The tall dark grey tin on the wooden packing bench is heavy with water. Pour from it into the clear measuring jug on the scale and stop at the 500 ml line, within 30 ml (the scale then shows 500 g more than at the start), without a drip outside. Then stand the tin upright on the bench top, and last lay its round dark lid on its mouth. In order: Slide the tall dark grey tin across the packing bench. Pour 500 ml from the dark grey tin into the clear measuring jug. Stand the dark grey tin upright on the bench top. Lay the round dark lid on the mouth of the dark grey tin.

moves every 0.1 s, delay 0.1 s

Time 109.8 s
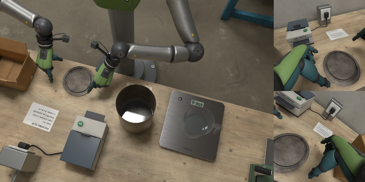C570 R405762371510599497471500404072t515487623i515606624m506543575r490540566l479539560e339718450 L450763358452587515528499596071t515512623i515395624m506457574r490460566l479461560e564740383

hold
hold
hold
hold
hold
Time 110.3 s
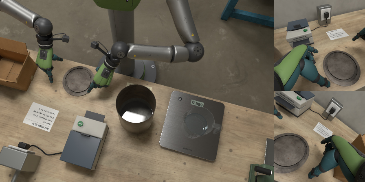C570 R405762371510599497471500404072t515487623i515606624m506543575r490540566l479539560e339718450 L450763358452587515528499596071t515512623i515395624m506457574r490460566l479461560e564740383

hold
hold
hold
hold
hold
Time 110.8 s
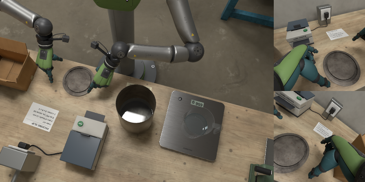C570 R405762371510599497471500404072t515487623i515606624m506543575r490540566l479539560e339718450 L450763358452587515528499596071t515512623i515395624m506457574r490460566l479461560e564740383

hold
hold
hold
hold
hold
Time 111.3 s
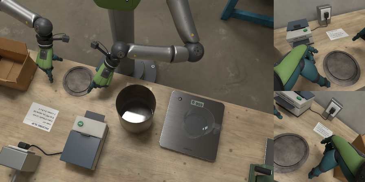C570 R405762371510599497471500404072t515487623i515606624m506543575r490540566l479539560e339718450 L450763358452587515528499596071t515512623i515395624m506457574r490460566l479461560e564740383

hold
hold
hold
hold
hold
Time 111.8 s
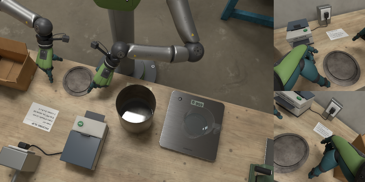C570 R405762371510599497471500404072t515487623i515606624m506543575r490540566l479539560e339718450 L450763358452587515528499596071t515512623i515395624m506457574r490460566l479461560e564740383

hold
hold
hold
hold
hold
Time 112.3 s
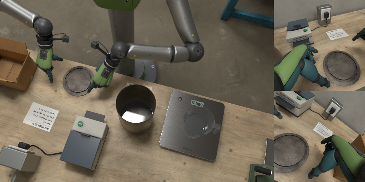C570 R405762371510599497471500404072t515487623i515606624m506543575r490540566l479539560e339718450 L450763358452587515528499596071t515512623i515395624m506457574r490460566l479461560e564740383

hold
hold
hold
hold
hold
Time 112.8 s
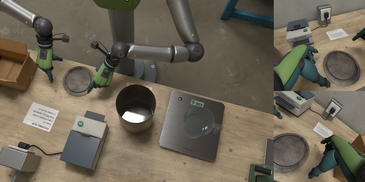C570 R405762371510599497471500404072t515487623i515606624m506543575r490540566l479539560e339718450 L450763358452587515528499596071t515512623i515395624m506457574r490460566l479461560e564740383

hold
hold
hold
hold
hold
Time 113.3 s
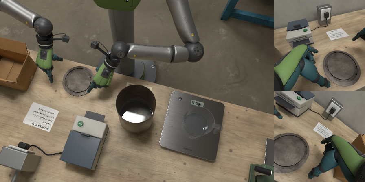C570 R405762371510599497471500404072t515487623i515606624m506543575r490540566l479539560e339718450 L450763358452587515528499596071t515512623i515395624m506457574r490460566l479461560e564740383

hold
R501508500t500504501i500497501 L500508500t500491501i500504501
R503517500t500509502i500491502 L500516501t500490501i500509501
R504520500t500511501i500489501 L500520501t500491501i500505501
R504519500t500506500i500493500 L500520501i500502500
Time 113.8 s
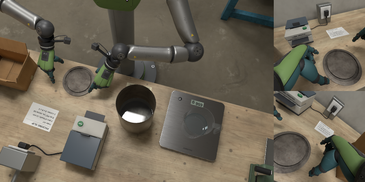C570 R406767371510599497471500404062t515494624i515599625m506543575r490540566l479539560e340720450 L450767358452587515528499596059t515504624i515403626m506457574r490460566l479461560e564742384

R503519500t500504500i500497500 L499519502t500496501i499500500
R502517500t500506501i500494501m500500499r500501499 L499516501t500491501i500507501m500500499r500500499l500499499
R501515500t500501500i499500500r500501500 L499515500t500499500i500503500m500499500r501500500
R501512500i500501500 L500513500t500495500i500504500m500500499r500500499
R501511500e501501499 L500511501t500504499i500499499m500500501r500500501l501500501
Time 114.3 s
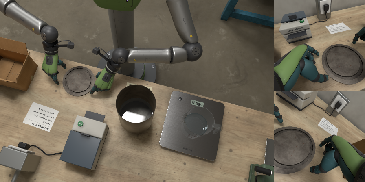C570 R407777371510599497471500404052t516501625i515593626m506543574r490540566l479539560e341725450 L450777358452587515528499596050t515497625i515407626m506456574r490460566l478461559e564747388

R501509500i500501500m500500501 L500509500
R500507500 L499507500
R500506501501500500500 L499505501i500499500
L500504501500500500500
Rt499500500
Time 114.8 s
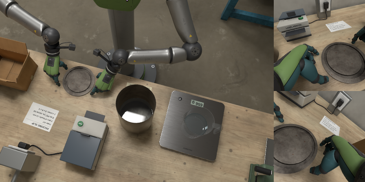C570 R407780371510599497471500404054t515500624i515594625m506543575r490541566l479539560e341725450 L450780359452587514528500596054t516500624i515406625m506457575r490460566l479461560e564748389

hold
Lt499501501
R500503500t499498500i500502500 Lt498502501i499498500
R502503499 L497504501t498503501
R505503498t500497500 L495504502t498503500i499497500
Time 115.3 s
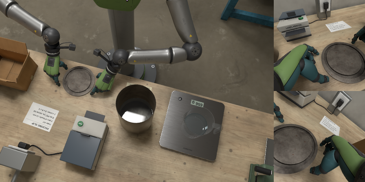C570 R407780371510599497471500404055t515499624i515595626m506543575r490541566l479539560e341725449 L449780358452587514528500596055t516501625i515405626m506457575r490460566l479461560e564748389

R507503498t500498500 L493504503t498502499e494500498
R508503499t501499500i501501500 L493504504t499498500i500504501m500500499r500500499l500500499
R507503503499499497500 L495504507t500489501i501513501m500500497r500500497l500500498
R506503509498499493500t501501500i501498500 L498504511t501481502i501521501l500500497
R504503515498500490500t502506501i500493501m500500498r500500499l500500499 L501504516t501481502i501520501m500500497r500500497
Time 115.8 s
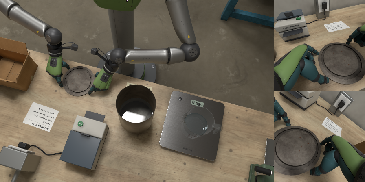C570 R411780371513599496471500404058t513497624i515598625m506543575r490541566l479539560e343727448 L447780360452587514528500596053t515500625i515408626m506456573r490460565l479461559e562749388

R504503518497501488500t502507501i500492501m500500497r500500497l501500497 L503505519t500491500i500509500m500500497r500500497l501499497
R505504520496500487500t503505501i502493502m500500497 L504505521t500506499i500497500m500500497r500500497
R506504521496500487500t502502501i503494502m500500497r500500497l501500497 L504505522t499512498i500490499m500500497r500500497l500500498
R506505521496500487500t502500500i503496501m500500497r500500497 L504505522t500508499i501497499m500500499r500499500
R506505520496500487500t499498500r500501498l500501499 L504504520t499506499i501498500m500500502r500499502l500501502
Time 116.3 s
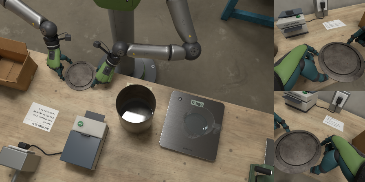C570 R413780380534594490470501405054t515501625i514597625m506543571r490540563l479539556e338722461 L449780369452587514527500596051t516497625i514405625m506456568r490460560l479460555e564751391

R505505518496499489500t499503500i501493501 L503504517e504502504
R505504514497499491500t500504500m500501498r500501498l500501499 L502503514500501500500m500500503r500500503l500500503
R503504507497500495500 L501504508498501501500m500500502
R502505502496500499500t501501500i500492501 L499504503496501502500m500500502
R503504500497499500500t501499500i500494501 L498504502
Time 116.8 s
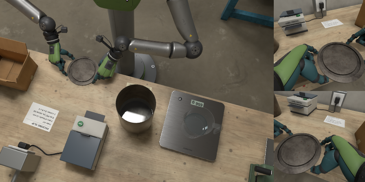C570 R415780386546587482470497405054t514502625i515598625m506544568r490541560l479540555e336718471 L451781375451586511528504596058t515501624i514400625m506456572r490459564l478461558e567753394

R504503500i500495501m500499501r500500501l500500501 L496502502t500498500i501509501
R505503500t501499500i501496501m500499502r500500502 L495502502r500500501
R505503500t501499500m500500503l500499502 L495502502
R506502499504500498500i502497501r500499502 L495501503504501499500
R506501498507500498500t502499500m500500502l500499502 L495500502506501498500
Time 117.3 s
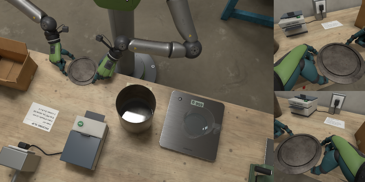C570 R415781386546587480470494405056t513500624i513598625m506544570r490541562l479540556e336719472 L450781375451586509527505596058t513502624i513402624m506456573r490459565l478460558e566754395

R506500498508499497500r500500502 L494500502508501498500
R506500498508498497500m500500501 L494500502509501498500
R507501498508498496500m500500501 L493500503509502498500
R508500498508499497500t504501501i503496501l501500501 L492500503508502498500
R508499499505499498500m500500501 L493499504504502499500
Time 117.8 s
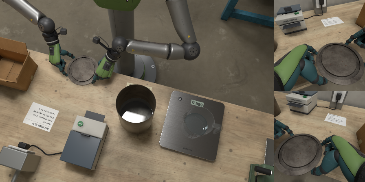C570 R416779385548587490469506405058t511498624i512598624m506544572r490541564l478539558e336718469 L449779375454587518527494596059t510502623i511402624m506456573r490459565l478460558e564752392

R507496498500498498500 L494496504501502501500
R505490495497498499500t505506501i504492502 L493490500499502502500
R504484490496498500500t505509501i504490502m500500498r500500498l500501498 L491484494497502502500
R502479484495498500500t505510501i504489502m500500497r499500497l500500497 L489479489495502503500e493490489
R502477483494498500500t505508501i504490502m500500497 L489477487495502503500
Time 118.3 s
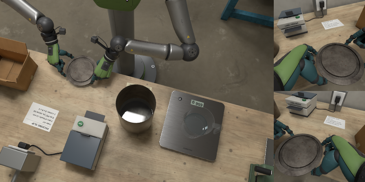C570 R415774382547587488469504405059t510497624i511599624m506544571r490541563l479540557e336718468 L448774372454587516526497596059t509503623i511402624m506456573r490459565l478460558e562751390

R504485489495498500500t505506501i504492502m500500497r500500498l500501498 L491484493497502502500
R506494496t505505501l500501499
Ri504493502m501500500
Rt505504501i504494502m500500502r500500501l500499501
R506498499r500500502l501499502 L494498503
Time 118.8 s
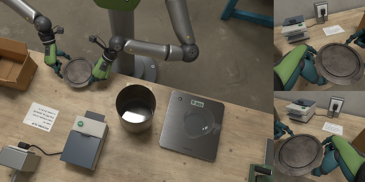C570 R414769378546587484469499405059t510497623i511599624m507544568r490541561l478540555e336717467 L447769368453587512526501597059t509503623i511402624m506456573r490459565l478460558e561747387

R506492497m500500502 L494492502
R505484495t505503501i504494502m500500502r500500502l500500502 L494484500
R505478494 L493478499
R505475494l500500501 L493475498
R505471493m500500501r500500501e499491492 L493471498
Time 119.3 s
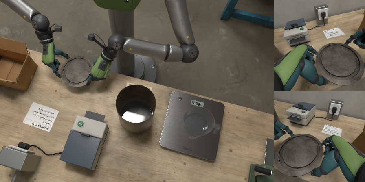C570 R414762376546587484469499405060t510496623i511599624m506544572r490541563l478539558e336715466 L446762366452587512526501597059t510503623i511402624m506456573r490459565l478460558e559745385

R505468493 L493468497
R505463493 L494464497e491480486
R506460492 L495460497e492477485
R508457491 L497456496
R510454490l500500501 L499454495
